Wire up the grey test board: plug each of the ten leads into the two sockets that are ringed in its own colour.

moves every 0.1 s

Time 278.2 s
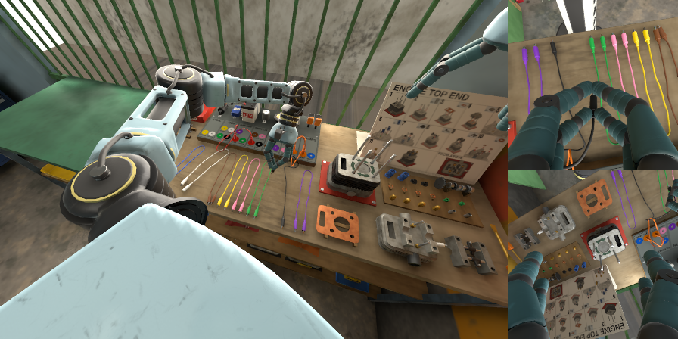C554 R585541318500600500426500567112t519434631i519566631m481566631r481434631e567514248 L513613342478588457412500547000t519505631i519493632m481492632r481509632e455552343 E543554

L475488558534508481500r500490496
L475492559534508481500
L475496559533508480500
L476499560533507479500
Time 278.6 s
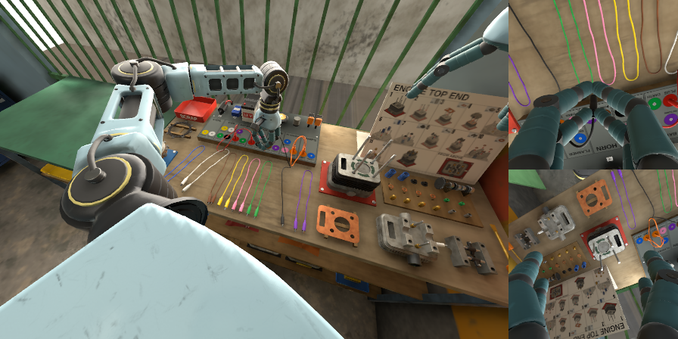C554 R585541318500600500426500567112t519434631i519566631m481566631r481434631e567514248 L506611361495599491416501554000t519505631i519493632m481492632r481509632e437548340 E543554

L478501556530507480500
L480503548526506483500
L486502534519504488500
L492501519511502493500
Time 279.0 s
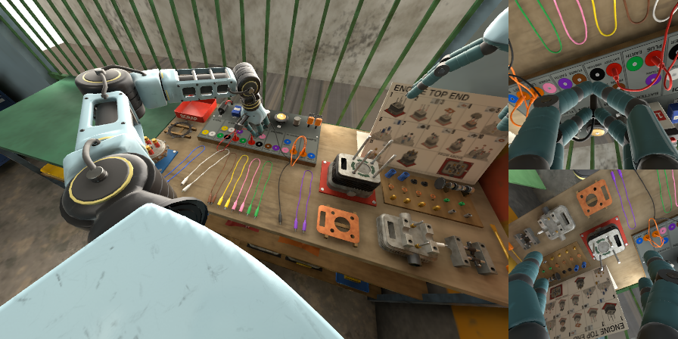C554 R585541318500600500426500567112t519434631i519566631m481566631r481434631e568514248 L500611379516596521420500560000t519505631i519493632m481492632r481509632e423550334 E543554

hold
hold
hold
hold
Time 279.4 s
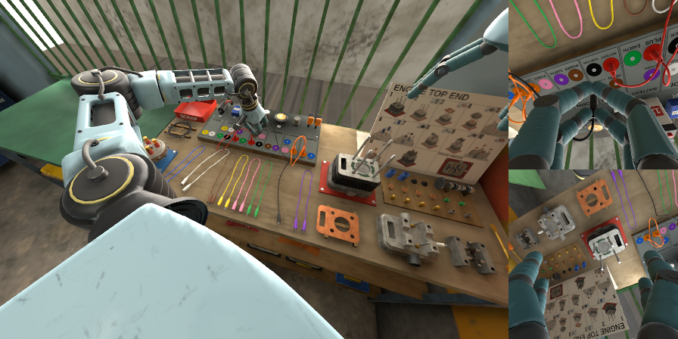C554 R585542318500600500426500567112t519434631i519566631m481566631r481434631e568514248 L499611381519595525420500560000t519505631i519493632m481492632r481509632e421550333 E543554

hold
L498521497
L497540496501500500500
L498546497502500501500
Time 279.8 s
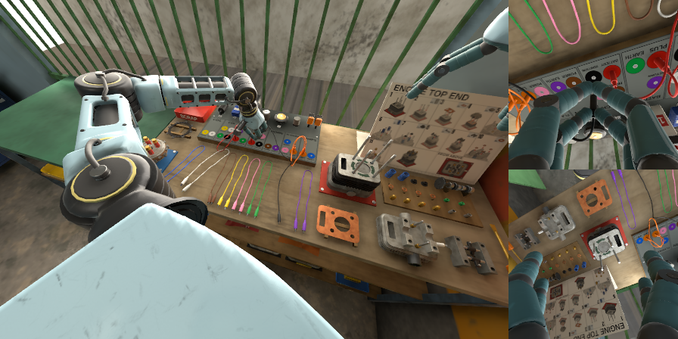C554 R585541318500600500426500567112t519434631i519566631m481566631r481434631e568514248 L499619381518595525420500560000t519505631i519493632m481492632r481509632e421551333 E543554

L500536499
L501523500502500501500
L501515499501500501500
L502509498498500503500
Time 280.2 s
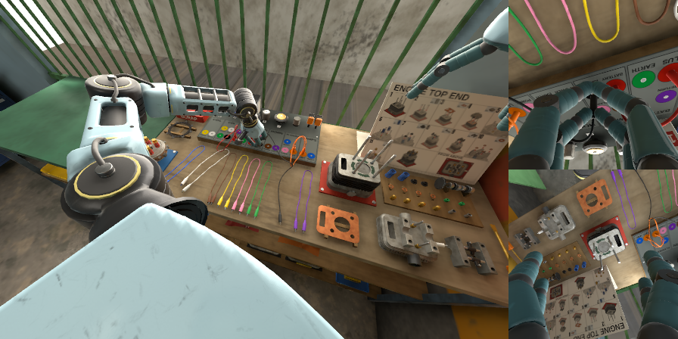C554 R585541318500600500426500567112t519434631i519566631m481566631r481434631e568514248 L499628381517595527420498560000t519505631i519493632m481492632r481509632e423553334 E543554

L501506497495500505500
L499504499490500508500e519498510
L497503502486499511500
L499501504483499513500
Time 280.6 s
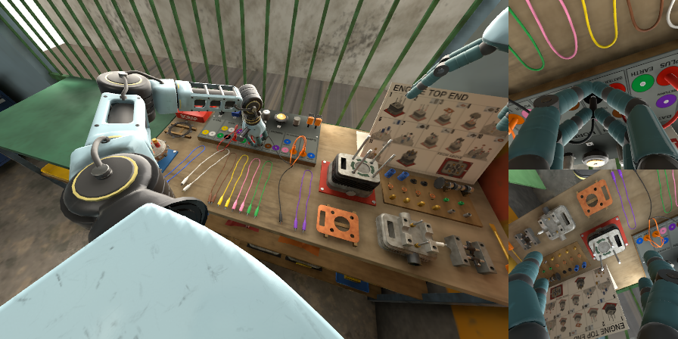C554 R585541318500600500426500567112t519434631i519566631m481566631r481434631e568514249 L499628382509598517420497560000t519505631i519493632m481492631r481509632e428553337 E543554

L501501503483499513500t500496498i500507497m500507497r500493497
L503502501488500509500t500494498i500509496m500509497r500491497
L502503499493500506500t500493497i500511496m500509497r500490496
L500503498
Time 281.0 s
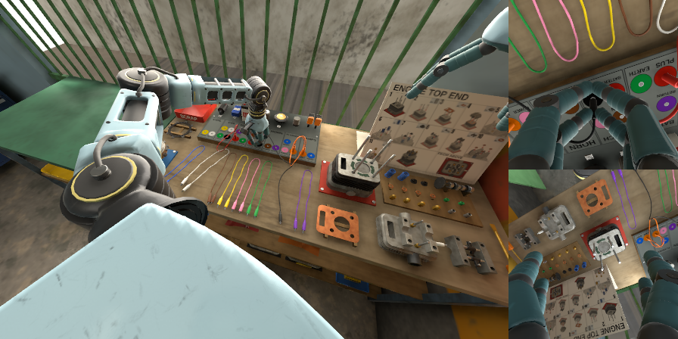C554 R585542318500600500426500567112t519434631i519566631m481566631r481434631e567514249 L499627382500600504420497560000t519505632i519493632m481492631r481510632e436552340 E543554

hold
Lt500496498i500507497m500506498r500492498
hold
L499504499497500502500t500496498
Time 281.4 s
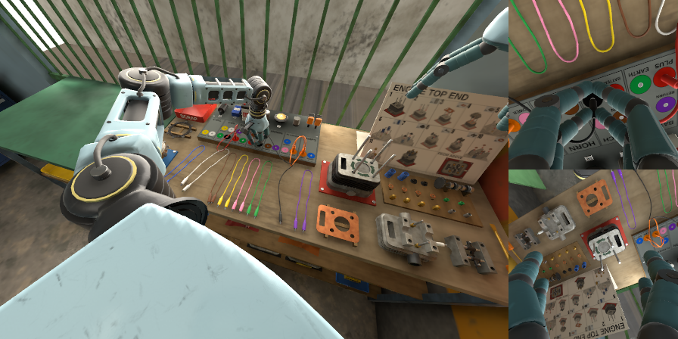C554 R585541318500600500426500567112t519434631i519566631m481566631r481434631e567514249 L499627382499600504420497560000t519505632i519493632m481492631r481510632e437552340 E543554

L500505500492500506500t500496498r500492497
L501506501489500508500
L501508500487500510500t500496498i500506497
L500510500490500508500t500497498
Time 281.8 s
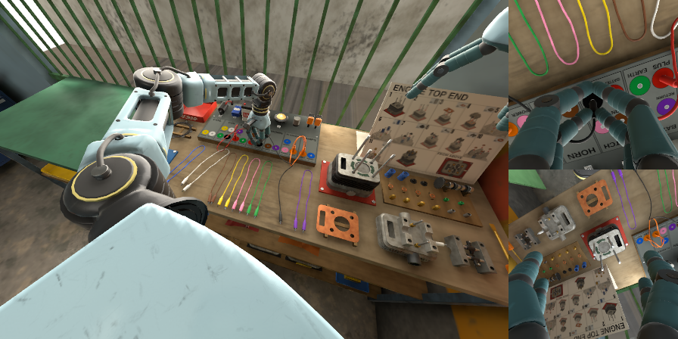C554 R585541318500600500426500567112t519434631i519566631m481566631r481434631e567514249 L500628383491599493420497560000t519505631i519493632m481492631r481510632e444553342 E543554

L499511499
L499509499m500507498
Li500505497
L499509499498500501500
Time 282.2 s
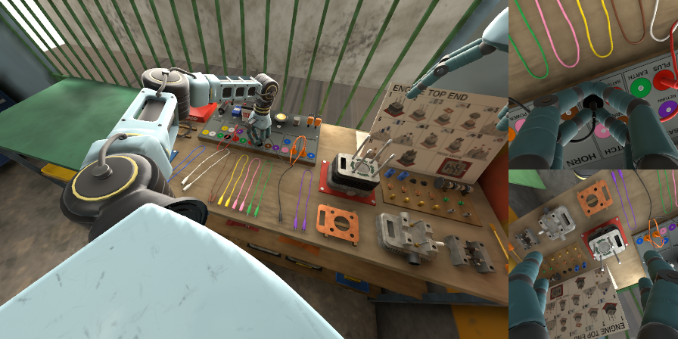C554 R585541318500600500426500567112t519434631i519566631m481566631r481434631e567514250 L500628383489599491420497560000t519506631i519493631m481492631r481510631e447554343 E543554

hold
Lt500497498
hold
L499508499t500498499i500505498
L499501498i500504498
L500494498
L500493498
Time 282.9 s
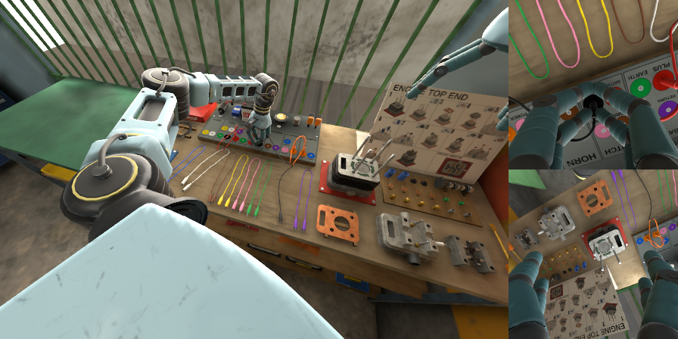C554 R585542318500600500426500567112t519434631i519566631m481566631r481434631e567514249 L500627382489599490420497560000t519506631i519493631m481492631r481510632e447554343 E543554

hold
L500495497
hold
Lt500494497i500509496m500511495r500488495
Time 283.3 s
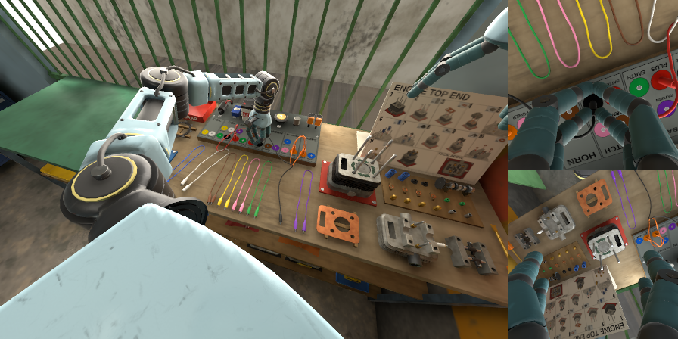C554 R585541318500600500426500567112t519434631i519566631m481566631r481434631e567514248 L500626382488599489420497560000t519506631i519493631m481492632r481510632e447553342 E543554

Lt500493497i500510495m500512494r500487494
Li500511495
Lt500493498m500511495
Lr500488495
